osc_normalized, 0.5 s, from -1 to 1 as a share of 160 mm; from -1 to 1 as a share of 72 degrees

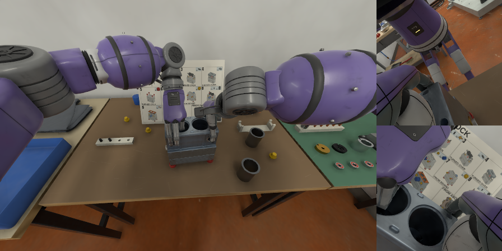R 486 -71 950, 0 -1 -100, 99 16 0, 82, tips 17 -2 125, 22 95 126, 6 94 125, -10 41 58. L 469 52 948, -1 1 -100, 99 16 -1, 78, tips 15 0 125, 24 -92 126, 7 -94 125, -10 -40 58. Base. Head 0 45. Camera 183 0 1264, 71 0 -71, 0 -100 0

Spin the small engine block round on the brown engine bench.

[0.112, 0.045, 0.001, 0.000, -0.001, 0.250, -0.39, 0.000, 0.000, 0.000, 0.006, 0.002, 0.003, 0.000, 0.000, 0.000, 0.000, 0.005, -0.010, -0.113, -0.040, 0.001, 0.000, 0.002, 0.251, -0.32, 0.008, 0.005, 0.003, 0.000, 0.000, 0.000, 0.000, 0.000, 0.000, -0.006, -0.011, -0.013, 0.000, 0.000, 0.000, 0.000, 0.000]
